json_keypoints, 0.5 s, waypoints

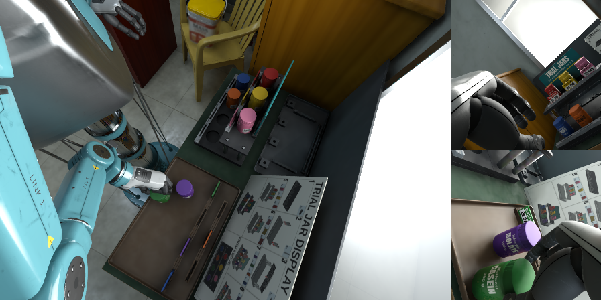R 19 -302 935, -16 -21 -97, 80 -60 0, 28, tips 15 17 124, 15 77 125, 6 44 67. L 246 141 1080, 42 -52 -75, -48 57 -67, 22, tips 15 -28 125, 21 -65 125, 4 -65 126. Base. Camera 85 -481 1578, 27 24 -93, 79 -61 7
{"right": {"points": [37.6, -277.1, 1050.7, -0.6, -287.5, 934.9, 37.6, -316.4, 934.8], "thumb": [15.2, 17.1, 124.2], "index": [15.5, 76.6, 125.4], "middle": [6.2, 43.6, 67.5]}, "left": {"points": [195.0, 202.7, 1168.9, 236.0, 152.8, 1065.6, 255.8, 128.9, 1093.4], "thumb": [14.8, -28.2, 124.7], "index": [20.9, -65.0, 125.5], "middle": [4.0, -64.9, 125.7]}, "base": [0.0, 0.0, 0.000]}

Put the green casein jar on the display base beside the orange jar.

{"right": {"points": [75.0, -247.7, 1094.6, 44.5, -265.8, 978.7, 72.9, -282.8, 978.6], "thumb": [15.5, 29.6, 122.3], "index": [16.5, 64.0, 123.5], "middle": [6.2, 43.7, 64.1]}, "left": {"points": [195.0, 202.8, 1168.9, 235.9, 152.9, 1065.6, 255.8, 129.0, 1093.4], "thumb": [14.9, -28.6, 124.7], "index": [20.8, -64.2, 125.5]}}
